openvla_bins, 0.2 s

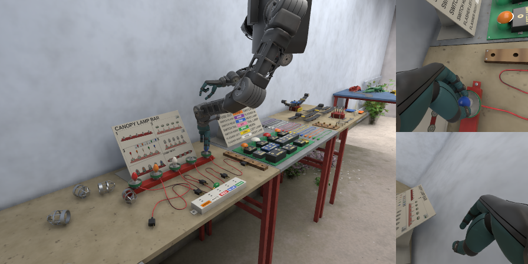R 36 -226 1466, -55 82 15, -80 -47 -36, 16, tips 15 25 125, 15 69 126, 7 44 74, -10 40 66. L 46 85 1307, -1 100 -2, -11 -3 -99, 18, tips 16 -30 124, 24 -62 125, 6 -63 126, -11 -43 56. Base. Camera 588, -2 -95 -32

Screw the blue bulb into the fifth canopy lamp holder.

128 128 128 128 128 128 43 128 128 128 128 128 128 128 128 128 128 128 128 128 128 127 130 204 153 9 128 128 128 128 128 128 128 128 128 128 128 128 128 128 128
